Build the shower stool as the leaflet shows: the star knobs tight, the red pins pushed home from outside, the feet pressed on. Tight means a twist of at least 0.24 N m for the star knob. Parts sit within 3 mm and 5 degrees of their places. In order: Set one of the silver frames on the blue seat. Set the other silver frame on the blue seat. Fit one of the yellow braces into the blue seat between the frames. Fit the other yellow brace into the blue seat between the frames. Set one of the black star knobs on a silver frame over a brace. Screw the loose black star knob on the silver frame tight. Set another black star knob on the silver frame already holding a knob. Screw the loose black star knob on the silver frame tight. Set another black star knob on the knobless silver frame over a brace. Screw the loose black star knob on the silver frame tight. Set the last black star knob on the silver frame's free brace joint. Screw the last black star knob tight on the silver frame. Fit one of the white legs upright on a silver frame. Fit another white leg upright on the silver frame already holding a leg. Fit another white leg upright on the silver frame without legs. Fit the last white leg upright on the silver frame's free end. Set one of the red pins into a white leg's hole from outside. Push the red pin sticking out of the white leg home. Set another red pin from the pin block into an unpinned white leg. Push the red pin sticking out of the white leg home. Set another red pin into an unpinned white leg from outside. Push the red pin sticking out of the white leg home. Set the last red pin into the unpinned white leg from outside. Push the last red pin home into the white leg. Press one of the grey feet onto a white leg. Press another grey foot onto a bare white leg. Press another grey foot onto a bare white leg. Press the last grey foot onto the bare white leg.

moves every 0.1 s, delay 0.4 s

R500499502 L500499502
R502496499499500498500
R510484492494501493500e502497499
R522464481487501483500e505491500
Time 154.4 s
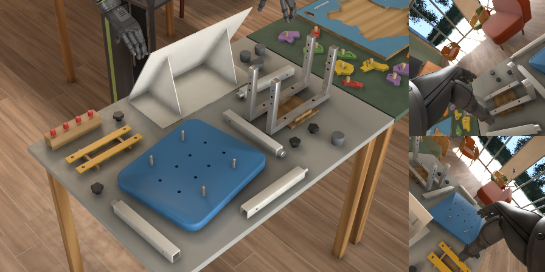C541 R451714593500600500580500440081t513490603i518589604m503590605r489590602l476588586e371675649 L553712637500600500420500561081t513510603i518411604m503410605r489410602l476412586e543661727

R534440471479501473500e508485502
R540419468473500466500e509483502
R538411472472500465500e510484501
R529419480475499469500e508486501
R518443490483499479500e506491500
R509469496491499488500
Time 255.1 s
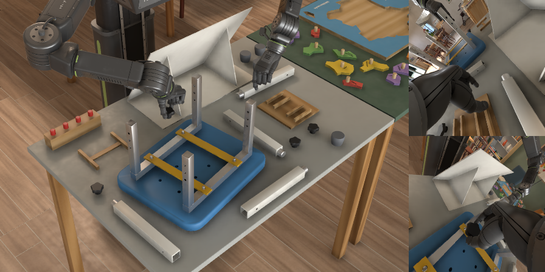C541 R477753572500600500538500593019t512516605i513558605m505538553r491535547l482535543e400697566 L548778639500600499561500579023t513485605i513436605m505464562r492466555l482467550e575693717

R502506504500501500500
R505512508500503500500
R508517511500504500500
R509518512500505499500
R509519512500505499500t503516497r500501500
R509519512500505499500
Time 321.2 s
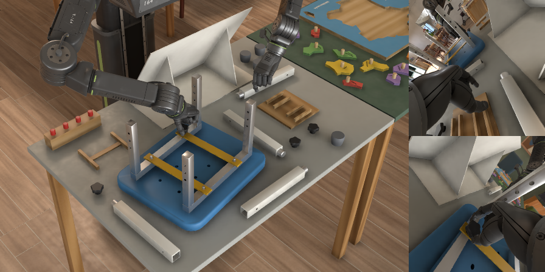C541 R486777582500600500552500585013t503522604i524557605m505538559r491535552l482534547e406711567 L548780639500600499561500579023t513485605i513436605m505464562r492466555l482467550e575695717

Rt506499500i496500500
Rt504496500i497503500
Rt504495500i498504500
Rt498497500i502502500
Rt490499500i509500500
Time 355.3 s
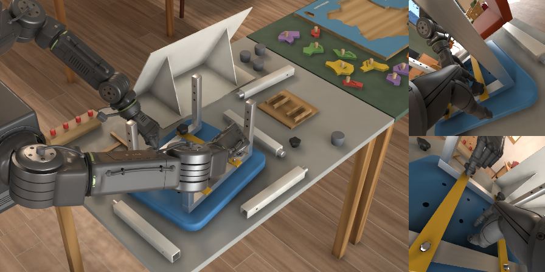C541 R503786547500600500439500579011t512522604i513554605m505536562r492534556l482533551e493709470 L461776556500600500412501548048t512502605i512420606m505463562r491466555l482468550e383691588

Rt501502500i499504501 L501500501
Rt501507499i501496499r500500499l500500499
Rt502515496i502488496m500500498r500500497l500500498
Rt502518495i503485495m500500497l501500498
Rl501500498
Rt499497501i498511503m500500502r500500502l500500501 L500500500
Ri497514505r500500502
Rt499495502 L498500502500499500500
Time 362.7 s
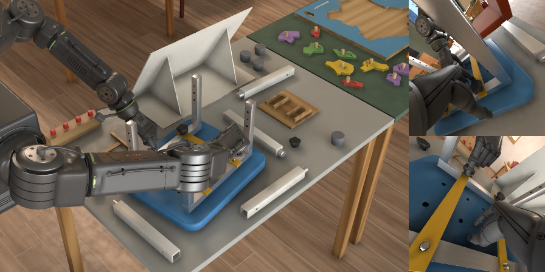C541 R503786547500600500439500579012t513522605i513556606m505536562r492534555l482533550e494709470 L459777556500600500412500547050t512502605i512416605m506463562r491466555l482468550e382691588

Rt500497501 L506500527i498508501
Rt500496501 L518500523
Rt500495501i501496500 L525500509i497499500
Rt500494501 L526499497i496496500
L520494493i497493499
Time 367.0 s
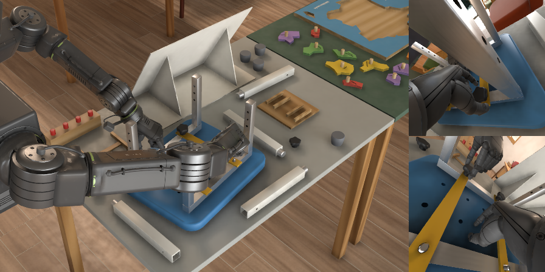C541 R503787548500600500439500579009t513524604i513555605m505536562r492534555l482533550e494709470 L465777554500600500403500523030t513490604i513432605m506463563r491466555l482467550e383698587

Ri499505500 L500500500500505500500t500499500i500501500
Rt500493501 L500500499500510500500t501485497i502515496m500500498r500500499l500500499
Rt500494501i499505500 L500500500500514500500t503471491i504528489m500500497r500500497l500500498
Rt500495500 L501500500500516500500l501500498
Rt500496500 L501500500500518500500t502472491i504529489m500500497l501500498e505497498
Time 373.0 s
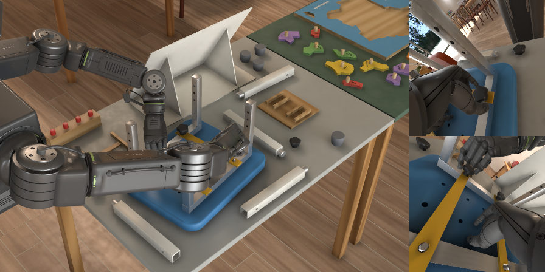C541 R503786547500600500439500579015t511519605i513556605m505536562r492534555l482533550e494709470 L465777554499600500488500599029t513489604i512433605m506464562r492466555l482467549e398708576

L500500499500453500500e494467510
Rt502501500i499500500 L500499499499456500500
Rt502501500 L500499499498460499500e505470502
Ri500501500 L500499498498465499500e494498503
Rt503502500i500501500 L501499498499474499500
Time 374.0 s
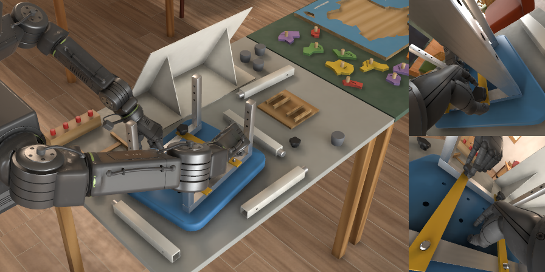C541 R503786547501600500439501579012t511521605i513554605m505536562r492534555l482533550e494709471 L465777554500600499404500526029t513489604i512433605m506464562r492466556l482467550e384695587

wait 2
Rt505505500
Ri500503500
Rt505505499 L500500501
Rt505505499
Rt505505499
Ri499502501
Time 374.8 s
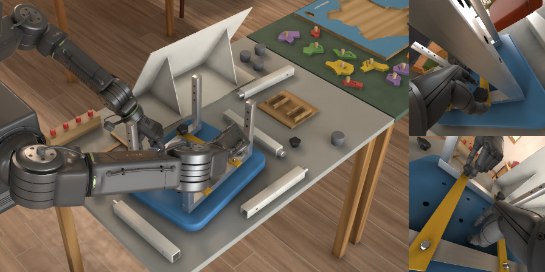C541 R503786547500600500439500579012t511521605i513554605m505536562r492534555l482533550e494709470 L465777554500600499403500524029t513489604i512433605m506464562r492466556l482467550e384697587

hold
Rt506506500
Rt506507499
L499500500t500495500i500505500
hold
Ri499503501 L498501500t500495500i500505500
Rt506507499 Lt500496500i500506500
Lt500496500i500506500
Lt500498500
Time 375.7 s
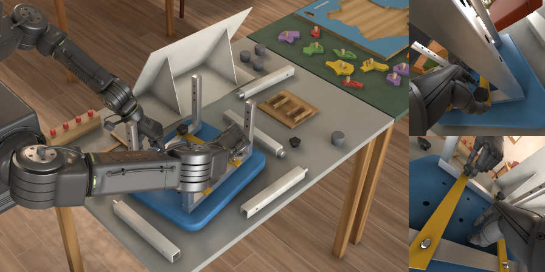C541 R504786547500600500439500579011t512522605i513555605m505536562r492534555l482533550e494709470 L465777554500600499403500524025t513487604i512435606m506464562r492466556l482467550e383696587

Ri499504500 L500500500500502501500t502483496i503519495m500500499r500500498l500500499
L500500500500506501500t503469489i505531487m500500497l500500498
Rt503505499 L500500500500511500500t504463484i506537481r500500497l501500498
Rt502504499 L499500500500515500500i506536481m500500497l501500498
L500500500500517500500t505463483i506538480m500500497r500500498l501500498e506494498
Rt501504499i498504501 L500500500500518500500r500500498l500500498
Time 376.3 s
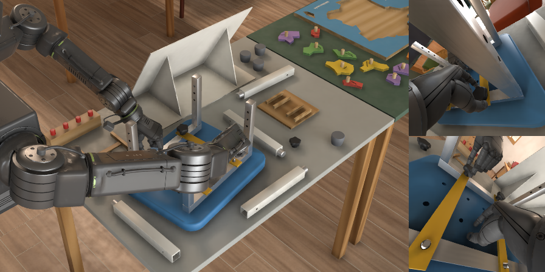C541 R503786547500600501439499579009t515524605i513555605m505536562r492534555l482533550e494709470 L465777554500600499403500524019t512483604i512440606m506464562r492466555l482467550e383696587

Rt501503499 L500500500500518500500t504463484m500500497r500500498l500500498
L500500500500519500500t501468488i506533485r500500498l500500498
Rt501503500i499504501 L500500499500519500500t499476493i505526491m500500497r500500498
Rt500503500 L499500499500519500500t498483495i504519494r499500498l500499498
L499500499500519499500t500481495i500521493m500499498r499500498
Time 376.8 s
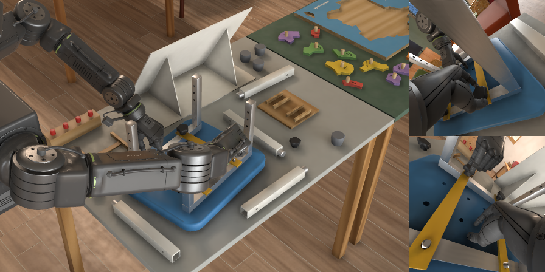C541 R503787547500600500439500579009t515525604i512555605m505536562r492534555l482533550e494709470 L465777555499600500410499543016t515481604i512441605m506464557r492466552l483467547e386693586

Rt499502500i499505501 L499500499500519500500t505476493i496524491r500499498
L500500500500519500500t505479495i499521493m500499499l500499499
L500500501500519500500t505475492i501524491r500499499
Rt498501500 L500500501500518500500i502524491r500499499
L500500501500518500500t503471490i505527489l500499500
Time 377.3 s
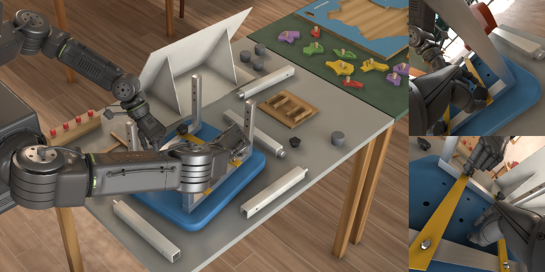C541 R503787547500600500439500579009t515524604i513555605m505536562r492534555l482533550e494709470 L465777554499600500425499566017t510482604i517442606m506464553r492466549l482466544e385701586

L500500501500518500500t502470489i506529488r500499500
Rt497500500 L500500500500519500500t500472491i505528489e512502492
L500500500500519500500t498480495i504521494m500499500r499499499l500500499
L500500500500519500500t497477493i504524492
Rt496499500 L500500500500519500500t498473491i505528489
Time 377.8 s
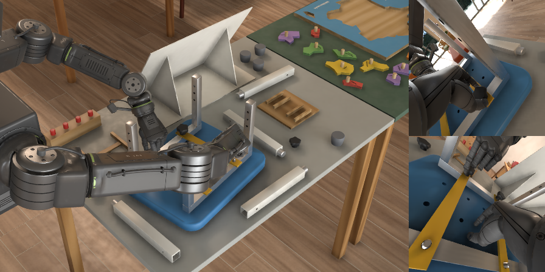C541 R503787547500600500439500579009t514525604i512555605m505536562r492534555l482533550e494709470 L465777554499600500446499584017t516482604i512442605m506463552r492465547l482465543e387706584

L499500500500518500500t498469488i506531486
Ri499505502 L500500500500518500500t499466486i507535483r500500501l500500501e517499490
Rt495499500 L500500500500518500500t499463483i508537480
Rt495499500 L500500500500518500500
Ri499507501 L499500500500516500500t498463483
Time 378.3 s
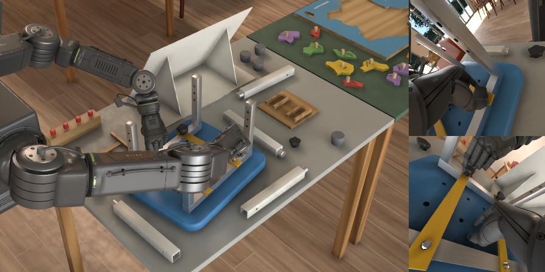C541 R503787547500600500439500579009t514524604i512555605m505536562r492534555l482533550e494709470 L465777554500600500470500596017t517481604i512441605m506462552r491464546l481465542e392707580

Ri499508501 L499500500500513500500
Rt498499500 Lt496464484i507538480
Rt499498501i499508501
Ri499508501
hold
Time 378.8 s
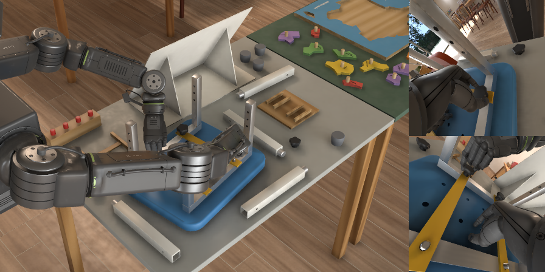C541 R503786547499600501439499579009t511524604i513553606m505536562r492534555l482533550e494709470 L465777554500600500495500600017t518481604i512441605m506462552r491464547l481465543e398707577

Rt500497501i499508501
Rt500496501i499508501 Lt496468487i506533484
Lt497486497i503515496
Rt501495501 Lt500501500i500499500
Ri499508501 Lt500501500i500499500
Rt501494501 Lt500501500i500498500
L500500500500501500500t499501500i500498500
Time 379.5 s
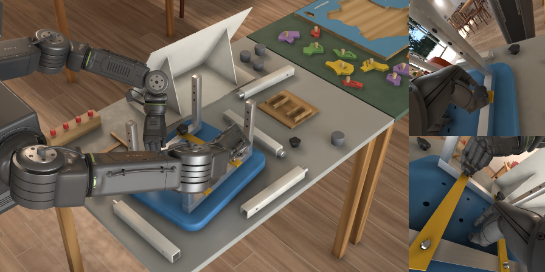C541 R503787547500600501439500579008t511525604i513555605m505536562r492534555l482533550e494709470 L465777554500600500502500600017t518481604i512442605m506462552r491464547l481465543e400708575

Rt502494501i499509502 Lt499504500i500496500
Rt502494501 Lt497509500i501492500m500501504r500500503l500500502
Rt502493501 Lt496506500i501495500m500502506r500502505l501502504
Lt496502500m500501505r500501503l501502505
Rt503494501i499511501 Lm500500505r500502503l501501503
Lm500500504r500502503
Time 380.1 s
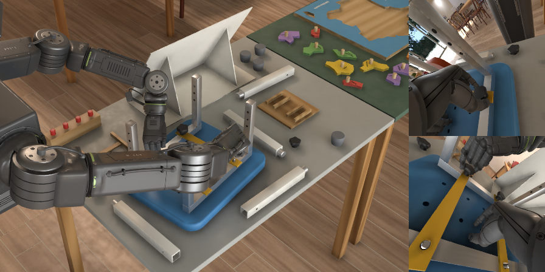C541 R503787547500600500439500579009t511524604i513555605m505536562r492534555l482533550e494709470 L465777554500600500503500600023t518485605i512437605m506462552r491464547l481465543e400708575

L500499500500499500500m500500504l500500501
Rt503493502 L500499500500488500500r500500502l500500501
Ri498511502 L500500501500473500500l500500501e481496515
L499500501500461500500r500499501l500500501
Rt504492502 L499500501500456500500
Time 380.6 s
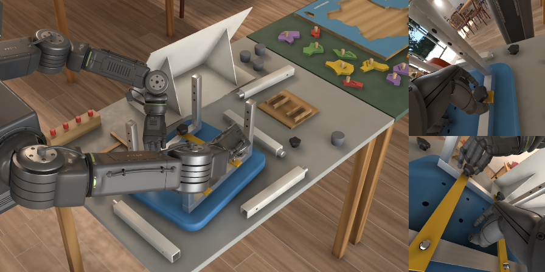C541 R503787547500600501439499579009t512524604i513555605m505536562r492534555l482533550e494709470 L465777554500600500503500600029t513489605i513432605m506463560r491467553l482466548e400708575

L500499500499454500500
Rt504491501i498512501 L500500500499454500500e476481517
L500500499500454499500
Rt505491501 L500500500500454499500
L500499499499458499500e510456501
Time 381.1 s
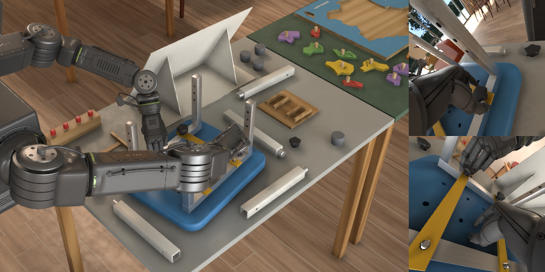C541 R503786547500600501439499579009t512524604i513555605m505536562r492534555l482533550e494709470 L465777555499600501466499594029t513489605i513432605m506463562r491466555l482467549e392706581

Ri498513502 L499498498498464499500e509471499
L499499497498469500500e496500502
Rt506491502i498514502 L500499498499477500500
L501499501499485499500
hold
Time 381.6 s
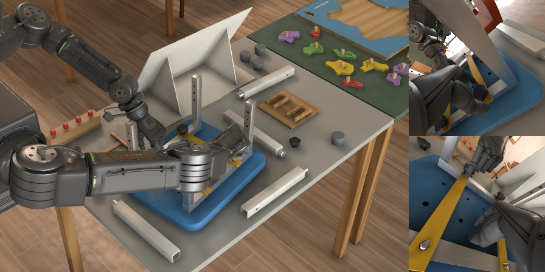C541 R503787547500600501439500579009t512524604i513554605m505536562r492534555l482533550e494709470 L465778555499600502418498558029t513489605i513432605m506463562r491466555l482467549e387693586

Rt503494501i498513501 L501500501
L501501500500500500500
Rt502497501
Rt501498501
Rt500499500
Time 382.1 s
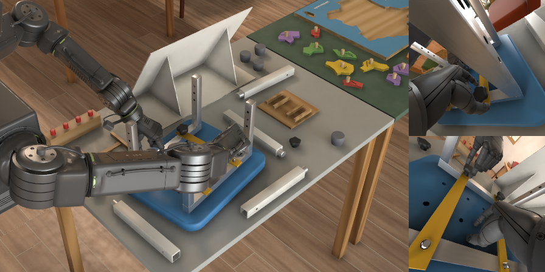C541 R503786547500600501439500579013t514520605i513555606m505536562r492534555l482533550e494709470 L464777554500600499403500524029t513489605i513432605m506463562r491466555l482467549e384694587

Rt499500500 Lt500496500i500504500l501501501
Rt499501500i498510500 Lt500495500i500505500
Rt499502500 Lt499495500i500505500
Rt498502500 Lt499496500i500505500
Rt498503500i499506501 Lt500496500i500506500
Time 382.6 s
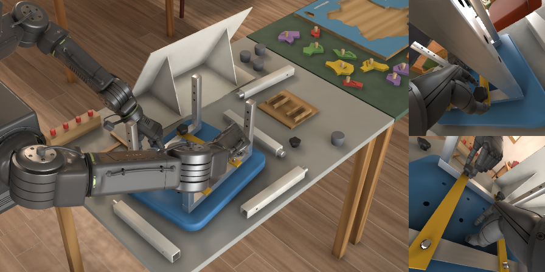C541 R503786547500600500439500579016t515519605i512558606m505536562r492534555l482533550e494709470 L465777554500600499403500524029t513489605i513432605m506463562r491466555l482467549e385694587

Rt498504500i499505501 Lt500496500i500506500
Rt497505499i499504501 Lt500498499i500503499
Ri499503501 Lt501482496i502517495m500500498r500500499l500500498
Rt497506498i500502500 Lt503468489i505530487m500500497r500500497
Ri500501500 Lt504462484i506536482l501500498
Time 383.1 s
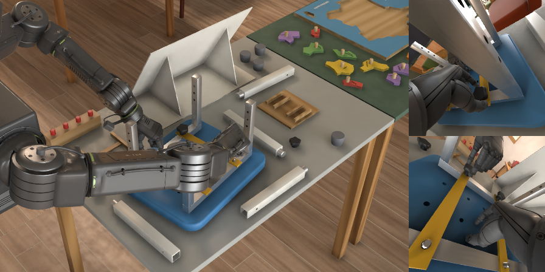C541 R503786547500600500439500579017t515519605i512560606m505536562r492534555l482533550e494709470 L465777554500600499403500524020t513484605i513440606m506463562r491466555l482467550e385694587

Rt497507499 Lt504462483m500500497l501500498
Rt497507499i500499500 Lt504462483i507536482r500500498
Rt497508499 Li506537481m500500497r500500498l500500498
Ri500498501 Lr500500498l500500498
L500500500500502500500
Ri501497500 L500500500500506500500m500500498r500500498l500499498
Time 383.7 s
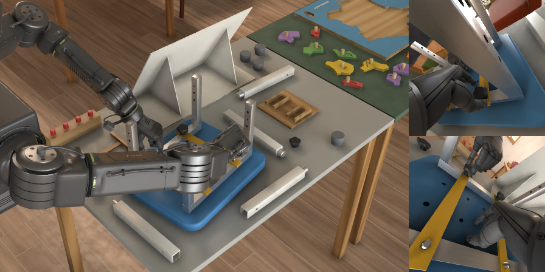C541 R503786547500600501439499579015t513521605i512560606m505536562r492534555l482533550e494709470 L465777554500600499403500524016t513481604i513442605m506463559r492466552l483467548e385694587

Rt501500500i500498500 L500500500500511500500e506492498
Rt502496501 L500500500500514500500e506493498
Ri500498500 L500500500501517500500m500500498r500499499l500499499e502500499
Rt502496501i501498500 L500500500501518500500
Rt503495501 L500500499500519500500
L500500499500519500500t497464483m500499499r500499499l500499499
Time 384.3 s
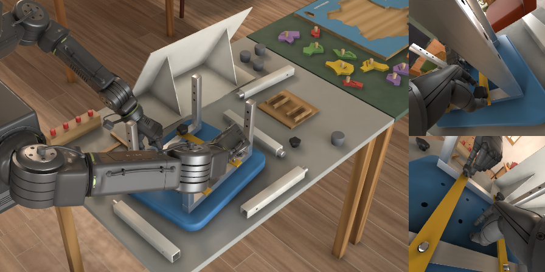C541 R503786548499600501439498579007t510527604i512557606m505536562r492534555l482533550e494709470 L465777555499600499404500530016t514481604i513441605m506463555r492467549l482466544e386693587

Rt503494501 L499500498499520500500
Rt503494501 L499500498500520500500
Rt503493501i500498500 L499500498500518500500
L499500498500515500500t494464484r500499499
L499500498500511500500
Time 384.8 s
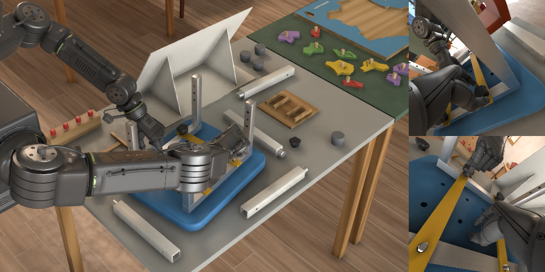C541 R503786548499600502439498579008t511526604i513556606m505536562r492534555l482533550e494709470 L465777555499600500415499552016t519480604i512441605m506463553r492465548l482465543e385695586

L500500499500509500500
Rt502495501 L500500499500508500500t493464484i507538480
R500500499500500500500 L500500499500500500500
Ri501497499 Lt492464484i507539480
hold
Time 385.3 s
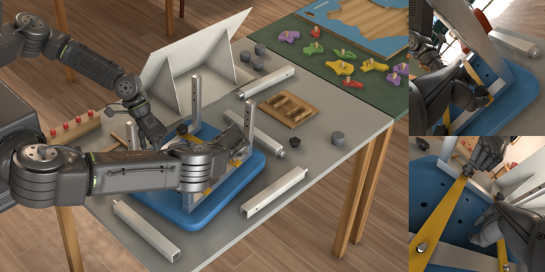C541 R503786548499600501439499579011t513523604i512556606m505536562r492534555l482533550e494709470 L465777555500600500429500570016t519480604i512441605m506462553r492464547l482465543e385702586

Rt501497501i500499500
Ri500501501 Lt492464483i507539479
Rt500498501i499502501
L500500499500503500500
R499503499 L500500499500505500500
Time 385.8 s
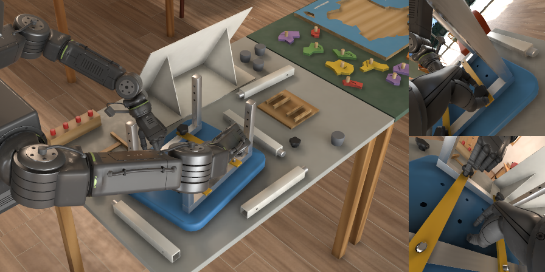C541 R503786548499600501439498579011t514521605i513554605m505536562r492534555l482533550e494709470 L465777555500600499430500571016t518480604i512441605m506462553r492464547l482465543e384703586

R499504499t500499500 L500500499500506500500
R499505499 L499500499500506500500t491464483
Rt499500500 L499500499500505500500
R499506498t499501500 L499500499500505500500
Ri500500499 L500500500500505500500
R500507498t498502499 L500500499500505500500
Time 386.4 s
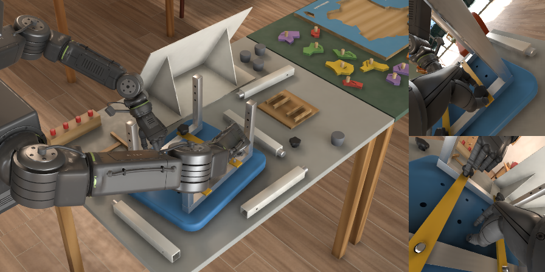C541 R503786548500600501439499579013t514521605i512556606m505536562r492534555l482533550e494709470 L465777555500600499432500574016t517480604i512441605m506462553r492464547l482465543e385703585

R500500500500500500500 L500500500500499500500
Rt498502500 Lt491464483
Rt498502500
hold
Rt498503500
